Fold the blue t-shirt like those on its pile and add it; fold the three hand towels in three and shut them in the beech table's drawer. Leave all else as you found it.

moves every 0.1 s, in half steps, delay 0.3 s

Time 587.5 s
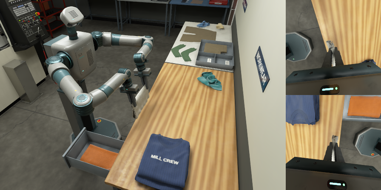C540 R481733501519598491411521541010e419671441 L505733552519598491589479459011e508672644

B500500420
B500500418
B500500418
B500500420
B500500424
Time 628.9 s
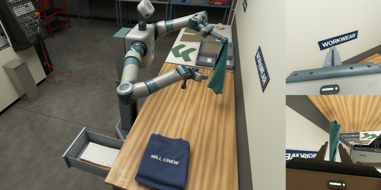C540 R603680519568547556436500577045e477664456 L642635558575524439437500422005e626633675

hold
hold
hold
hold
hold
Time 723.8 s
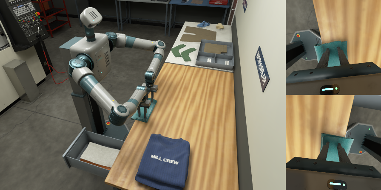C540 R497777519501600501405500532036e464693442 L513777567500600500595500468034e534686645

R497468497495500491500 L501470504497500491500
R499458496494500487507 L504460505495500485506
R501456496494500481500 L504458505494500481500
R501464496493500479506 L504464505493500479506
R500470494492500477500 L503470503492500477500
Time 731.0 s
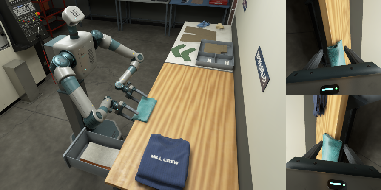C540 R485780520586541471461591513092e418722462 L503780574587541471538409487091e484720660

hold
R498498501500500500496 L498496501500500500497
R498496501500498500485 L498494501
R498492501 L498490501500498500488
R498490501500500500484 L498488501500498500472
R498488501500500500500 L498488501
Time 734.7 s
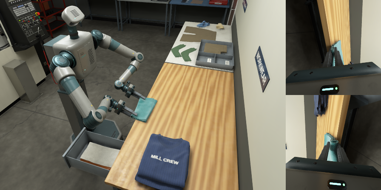C540 R484777521587541472461591513031e418721461 L502778574587541471539409487010e484720661

R499490498500502500500e508492499
R498494501
R494496502
R489496504
R485496505500500500503
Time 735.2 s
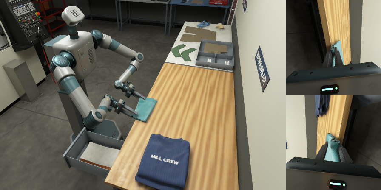C540 R485775520587541471462591513045e419720460 L502778574587541471539409487010e484720661

R485498505
R485498505
R489498504
R491498503
R494498502
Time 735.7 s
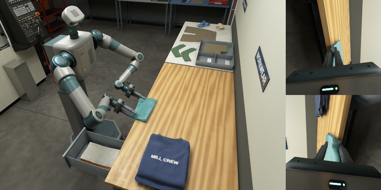C540 R483775521587541471462591513048e419721461 L502778574587541471539409487010e484720661

hold
hold
hold
R498498501500500500497
R500500500500500500492
R502502499
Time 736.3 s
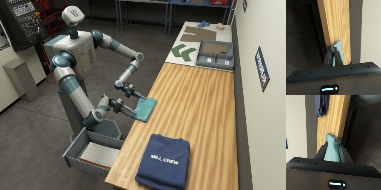C540 R481775522587541471462591513048e418721461 L502778574587541471539409487010e484720661

R506502498500500500493
R506504498
R504504499500500500492
R500504500
R498504501499500498493
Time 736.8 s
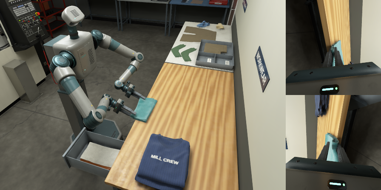C540 R482775521587541471462591513033e418721461 L502778574587541471539409487010e484720661

R498504501
R496506501500500500495
hold
R496504501
hold
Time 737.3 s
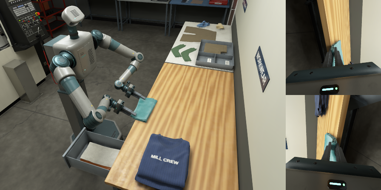C540 R483777521587540471462592513016e418722461 L502778574587541471539409487010e484720661

R498500501500500500492
hold
hold
hold
hold
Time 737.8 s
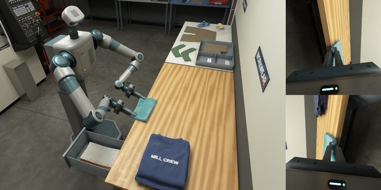C540 R482778521587541471461591513014e418722461 L502778574587541471539409487010e484720661

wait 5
R500494500 L500496500
R500490500499498503500 L500492500
R504484499499498504500 L504486499501500504500e512484498
R506478498502498506500 L506480498502502506500
R509470497503500509500e516468486 L509472495503502509500
R513464494505500513500 L509466497505500513500
R515456495505500515500 L513458495506500517500
R515452495506502517500 L513454495506500519500
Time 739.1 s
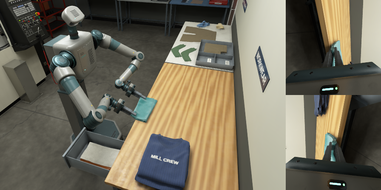C540 R483775521586543472459590513014e418721460 L503776574586543471541410486010e486718661

R513450495506500519500 L513452495507500521500
R513450495507500521500 L511452496507500521500
R511450496508500523500e522442478 L511450496508500523500e528442501
R509450497508500525500 L509450497508500523500e530436500
R509448497508500525500 L508450497508500525500e527436499
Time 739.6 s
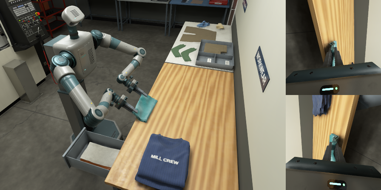C540 R486766520580554474448584517014e422712457 L506767573579555473552416483009e490710663

R508448497508500525500 L506452498508500525500
R508448497509500527500 L506452498509500527500
R505448496510502528500 L506450498510500528500
R505450496510502528500 L504448499510500530500
R506450498510500530500 L504450499510500530500
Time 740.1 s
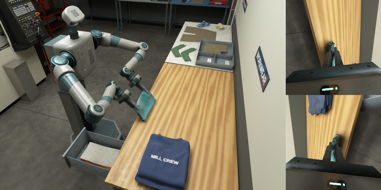C540 R489756519569569477434572521013e426700452 L508757572569569477565427478009e496697663

R506450498510500530500 L504450499511500532500
R506448498511500532500 L504450499511498532500
R504448499512500534500 L502448499512498534500
R504448499512500534500 L502450499512500534500
R502450499512500534500 L500452500512500534500
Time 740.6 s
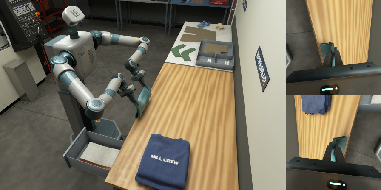C540 R491746518552584483421555526013e430688450 L509747572552584483579445473009e500684664

R500454500511500532500 L500454500511500532500
R500460500510500528500 L498460501510500528500
R500466500508500523500e512468504 L498468501508500525500e506468487
R500476500506500517497 L497476499506500517500
R500482500504500511500 L497484499504500511500
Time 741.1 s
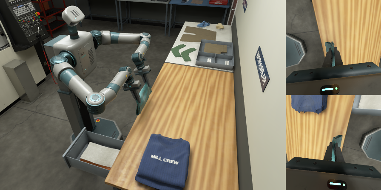C540 R492736518530595490410532530010e433677449 L510737572530595490590468470009e503673662

R498490501
L496494501
hold
hold
hold
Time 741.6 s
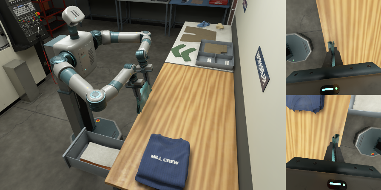C540 R492732518520598493407521530009e434672450 L510734571520598493593479469009e503668660

hold
hold
hold
hold
hold
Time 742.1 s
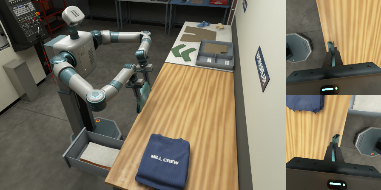C540 R492732518520598493407521530009e435672450 L510734571520598493593479469009e503668660

B500500496
B500500487
B500500476
B500500464
B500500453
B500500443
L497498499 B500500434
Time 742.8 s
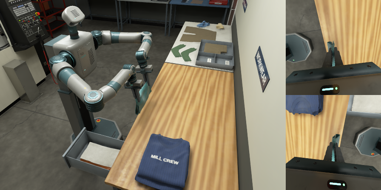C540 R490732514520598492408521534009e430672448 L510734567520598493591478466009e506668656

B500500427
B500500422
B500500420
B500500418
B500500418
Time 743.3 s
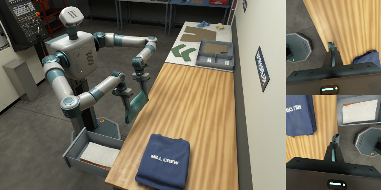C540 R471732489518598489417521552009e399672437 L502734536518598489582479447009e517668624

B500500420
B500500424
B500500430
B500500438
B500500447
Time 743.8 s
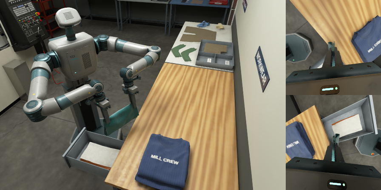C540 R437732461514598484436521574009e353672433 L480734498514598484564479426009e520668578

B500500457
B500500469
B500500481
hold
hold
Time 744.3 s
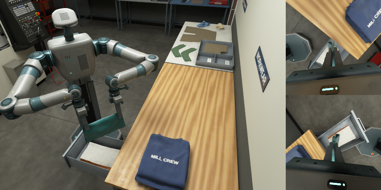C540 R407732448510598482454521586009e317672439 L457734474510598481545479414009e514668542

hold
hold
hold
hold
R495498502500504500500 L498498499500504500500
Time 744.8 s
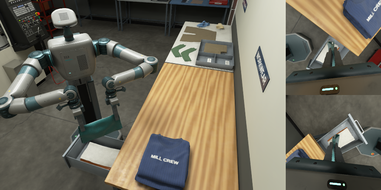C540 R404732447509598481456521587009e316672440 L455734472510598481544479413009e513668540

R492500503502508501500 L496498494502506501500
R486500502502512501500 L495498484504512502500
R479500503504516502500 L490498475504516502500
R470500501505522503500 L486500464505522503500
R463502502508526502500 L482502455505526503500
R461504503508530502500 L479502447508530502500
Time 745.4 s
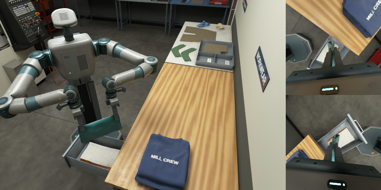C540 R403732447508598482459520589009e315672440 L455734471509598482541480411009e513668539

R458506504508532502500 L476504444508532502500
R460506505508534502500 L475506443508532502500
R462508506508532502500 L476508444506532501500
R468510506508530502500 L477510446506530501500
R471510506508528502500 L476512448506530501500
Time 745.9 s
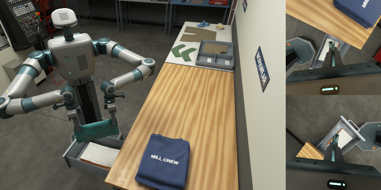C540 R396733447504599485475515596009e311673440 L451734461504599486524485404009e507668532

R476512504508528502500 L477512451506528501500
R478514505506526501500 L480514455504526500500
R482516505506524501500 L481514457504524500500
R484518505506524501500 L482516460504522500500
R487520505506522501500 L484520461504522497500
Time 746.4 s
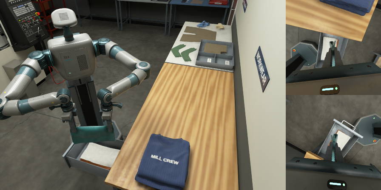C540 R390735448500600491497509600009e306675441 L446737449500600491502491400009e498669523

R487526503505522498500 L485526463504520497500
R489532504505520498500 L485532466504520497500
R492536503505520498500 L485536466503520499500
R494540504504518500500 L486540469503518499500
R494544504503518499500 L487544471503516499500
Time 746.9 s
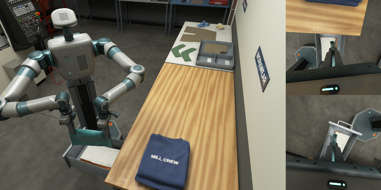C540 R386740448499600495514505599009e303678442 L443741440500600495486495401009e489671515

R496544504503514499500 L488544474503514499500
R496544504503512499500 L491544478503514499500
R496538503503510499500 L492538485501512498500e464518482
R498532504503508499500 L495532488e471512486
R499522502500506500500 L498520495500506500500
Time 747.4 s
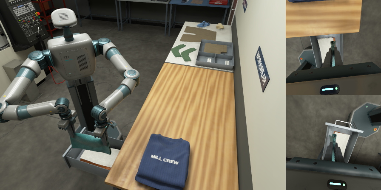C540 R385750448500600499527501596009e300685444 L439751433500600499473499404009e478676508

R501514503500504500500 L499512497
L500506500500502500500
hold
hold
hold
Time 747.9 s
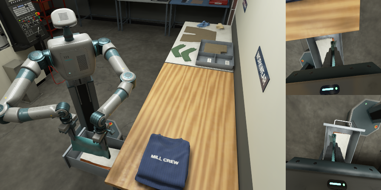C540 R384755448500600500532500595009e299688444 L438757430500600500468500405009e475678507

hold
hold
L503496504
R502496505
hold
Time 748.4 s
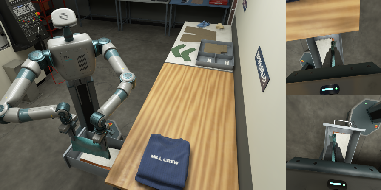C540 R384756448500600500532500595009e299688444 L438758430500600500468500405009e475678507

hold
R501498503
hold
hold
hold
hold
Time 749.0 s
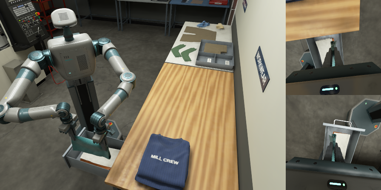C540 R384756449500600500532500595009e300688444 L439757430500600500468500405009e475678507

hold
R501500503 L502500505
R499502502 L502502505
R499508502 L502508505
R499514502 L500512504
R499520502 L498520504
R499524502 L498526504
R498528504e501510503 L498530504
R498532504498502499500 L498532504
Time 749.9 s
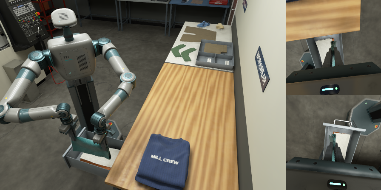C540 R384757449500600500532500595009e299689445 L439759430500600500468500405009e475679507

R498536504 L498534504
R498536504 L498536504
R499536502 L498536504
R501536503500500500500 L499536502
R501536503 L501536503
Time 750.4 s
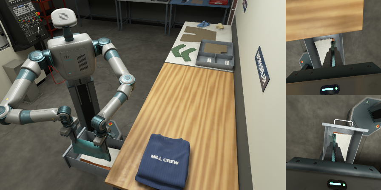C540 R384765449500600500533500594009e299692446 L438766430500600500468500405009e473684507

R499536502 L501536503
R499536502 L499536502
R499536502 L499534502
R499538502 L501536503
R500536500 L501538503
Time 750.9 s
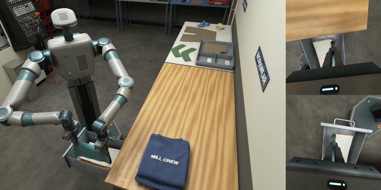C540 R384772449500600500533500595009e299696447 L438774430500600500468500405009e471688507

R502538501 L500538500
R500538500 L500538500
R500536500 L499536502
R500534500 L499534502
R501532503 L501530503
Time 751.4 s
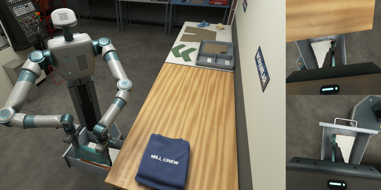C540 R384780448500600500533500595009e299700448 L438782430500600500468500405009e468692507

R501530507 L503530508498502499500e487512498
R505526516497500501500 L505526516
R509524527 L509522527496500500500
R512522535495500502500 L511520532495500502500
R514522536e521514503 L514520536
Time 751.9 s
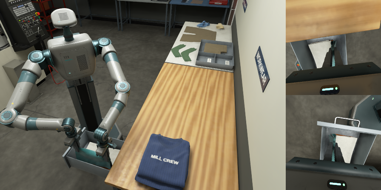C540 R384788448500600500533500595009e300704450 L438790430500600500468500405009e465697507

R514520536 L511520532
R511520532497500501500 L511520532497500501500
R510520534497500501500 L509520531
R510520534 L511520532496500503500
R510522534497502501500 L509520531
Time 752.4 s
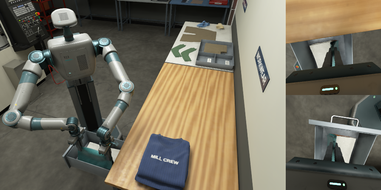C540 R386793454499600497532503595009e303707451 L440795435500600497467497405009e472699511

R509524531496502500500 L511520532496500503500
R509524531495500502500 L508522529
R510526529 L510524529497500501500
R510526529496500503500 L508526529497502501500
R508528529 L509526527495502502500
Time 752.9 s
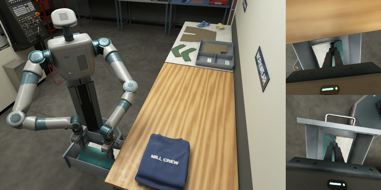C540 R388798461499600496533505594009e307711453 L442799441498600495468495405009e478702516

R508528529496500500500 L509524527
R509528527496500500500 L508524529495500502500
R507526526495500502500 L508524529
R507524526 L506522525
R506520523 L505516521497500501500
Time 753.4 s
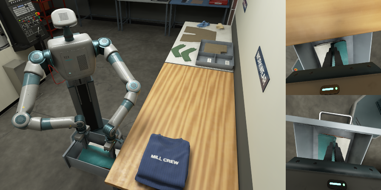C540 R390804466498600493532507594009e311716456 L444805447497600493467492406009e482705522

R506516519497500501500 L506512519
R504512515 L505508513
R504508511 L502506510
hold
R501500503
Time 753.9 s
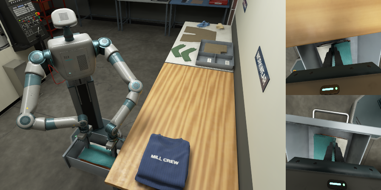C540 R392810471497599490532510594009e314721459 L445810452497599491468490406009e486708526

hold
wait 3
R498498499
hold
hold
R499498502
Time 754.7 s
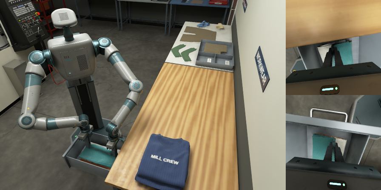C540 R392811472497599490532510594009e315722459 L446811453497599490468490406009e486708527

L499498502
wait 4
R500500504501502498500 L500498504
R500500504503502499500 L501498507503500499500
R501500507 L504500511
R501500507505500498500 L503500513505500498500
R502500510505500498500 L505500513
R502500510505500498505 L504500515505500498505
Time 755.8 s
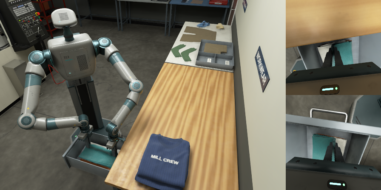C540 R392811472497600491533510594009e314722459 L446811453497600491468490406009e486708527

R505500513505500498500 L504498515505500498500
R505498513505500498510 L505498518506500496510
R505498516505500498500 L505498518
R505498516505500498511 L505498518505500498511
R505498518506500496500 L505498516505500498500
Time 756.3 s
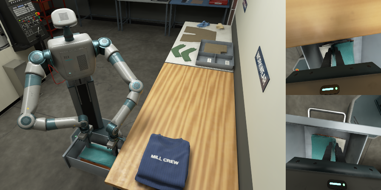C540 R393811474498600495533506594024e314722459 L446811456498600495468494405024e486708527

R505498518505500498500 L505498516505500498500
R504496515505500498500 L505496513505500498500
R503492513 L503490513
R502482510 L502482510
R500472509500500500503 L502472510500500500503e512482499
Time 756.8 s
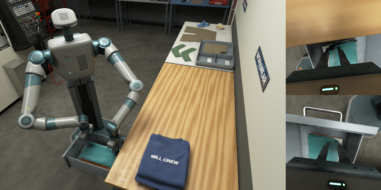C540 R394811477500600499533501594036e314723460 L448811459500600498468498405036e487708527

R501462507 L500464509
R500456504 L499454506
R498442504e501472480 L496442503
R495428502 L496428500
R491412500 L491412500
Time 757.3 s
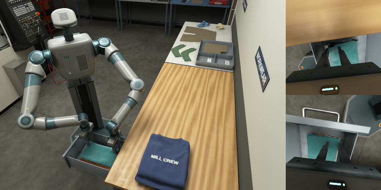C540 R394807479500600500533500594039e313722459 L448807460500600499468499405039e489705527

R489404499 L489402499
R491398500 L488396501
R493398501 L493396501e517442488
R495402502 L496400503
R498406504 L497406505
